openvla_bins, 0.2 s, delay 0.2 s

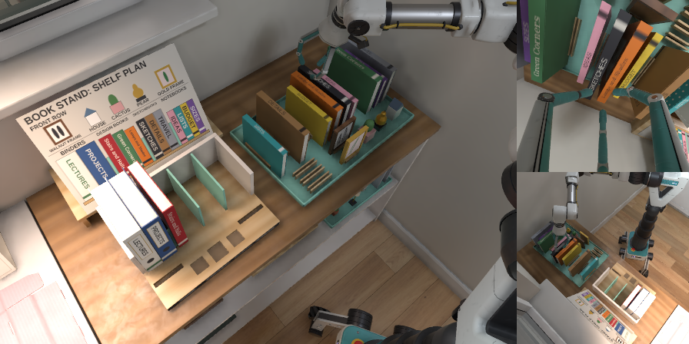R 158 -312 1122, -24 32 92, -81 46 -37, 46, tips 0 -30 200, 25 15 200, -25 15 199. Base. Camera 1007, 0 -52 -85

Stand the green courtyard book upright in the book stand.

150 104 146 124 133 119 67 128 128 128 128 128 128 128 128 128 128 128 128
